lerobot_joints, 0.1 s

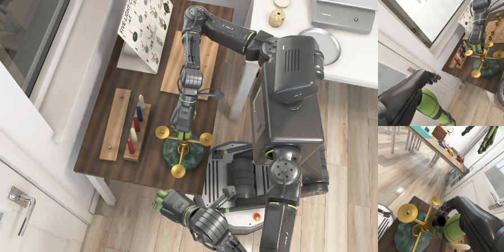R joints 82 35 -77 126 80 -65 16, 339 10 229, 0 0 -100, 24 97 0, 21, tips 14 28 124, 24 63 125, 5 66 125, -10 41 57, -22 41 51. L joints 71 79 -27 115 108 -94 1, 361 325 399, 0 0 -100, -76 64 0, 96, tips 15 12 123, 21 -106 124, 4 -106 125, -13 -107 122, -28 -104 102. Torso joints 405. Base. Camera 382 533 1448, -4 -41 -91, -100 -1 5
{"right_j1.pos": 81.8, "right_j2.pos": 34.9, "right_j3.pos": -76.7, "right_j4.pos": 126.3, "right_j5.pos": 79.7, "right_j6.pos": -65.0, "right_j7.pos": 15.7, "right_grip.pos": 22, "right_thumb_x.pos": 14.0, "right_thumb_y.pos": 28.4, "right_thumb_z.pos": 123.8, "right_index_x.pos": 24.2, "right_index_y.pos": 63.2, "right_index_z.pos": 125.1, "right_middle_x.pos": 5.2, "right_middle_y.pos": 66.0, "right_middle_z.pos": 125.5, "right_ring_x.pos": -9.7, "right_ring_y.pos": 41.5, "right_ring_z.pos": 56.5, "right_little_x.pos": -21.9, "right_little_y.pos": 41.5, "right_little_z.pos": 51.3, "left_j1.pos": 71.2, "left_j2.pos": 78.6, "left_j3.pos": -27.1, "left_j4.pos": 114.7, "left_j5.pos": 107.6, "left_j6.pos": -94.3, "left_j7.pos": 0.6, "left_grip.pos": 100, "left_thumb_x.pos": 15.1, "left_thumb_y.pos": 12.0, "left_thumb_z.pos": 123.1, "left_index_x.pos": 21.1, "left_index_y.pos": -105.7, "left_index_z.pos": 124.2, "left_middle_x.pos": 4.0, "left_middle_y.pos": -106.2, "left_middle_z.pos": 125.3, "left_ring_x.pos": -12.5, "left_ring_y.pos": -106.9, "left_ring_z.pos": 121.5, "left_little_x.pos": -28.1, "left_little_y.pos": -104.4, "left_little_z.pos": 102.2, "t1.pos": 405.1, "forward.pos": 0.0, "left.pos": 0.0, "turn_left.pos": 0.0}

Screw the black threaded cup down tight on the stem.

{"right_j1.pos": 82.7, "right_j2.pos": 33.6, "right_j3.pos": -77.7, "right_j4.pos": 130.8, "right_j5.pos": 68.4, "right_j6.pos": -70.2, "right_j7.pos": 37.8, "right_grip.pos": 6, "right_thumb_x.pos": 20.0, "right_thumb_y.pos": 57.0, "right_thumb_z.pos": 112.9, "right_index_x.pos": 21.5, "right_index_y.pos": 48.5, "right_index_z.pos": 120.1, "right_middle_x.pos": 5.0, "right_middle_y.pos": 49.7, "right_middle_z.pos": 118.6, "right_ring_x.pos": -10.2, "right_ring_y.pos": 42.6, "right_ring_z.pos": 56.0, "right_little_x.pos": -21.6, "right_little_y.pos": 41.5, "right_little_z.pos": 51.1, "left_j1.pos": 71.2, "left_j2.pos": 78.5, "left_j3.pos": -27.1, "left_j4.pos": 114.7, "left_j5.pos": 107.6, "left_j6.pos": -94.4, "left_j7.pos": 0.6, "left_grip.pos": 100, "left_thumb_x.pos": 15.0, "left_thumb_y.pos": 12.0, "left_thumb_z.pos": 123.1, "left_index_x.pos": 21.1, "left_index_y.pos": -105.6, "left_index_z.pos": 124.2, "left_middle_x.pos": 4.0, "left_middle_y.pos": -106.2, "left_middle_z.pos": 125.3, "left_ring_x.pos": -12.6, "left_ring_y.pos": -106.9, "left_ring_z.pos": 121.5, "left_little_x.pos": -28.1, "left_little_y.pos": -104.4, "left_little_z.pos": 102.2, "t1.pos": 405.1, "forward.pos": 0.0, "left.pos": 0.0, "turn_left.pos": 0.0}
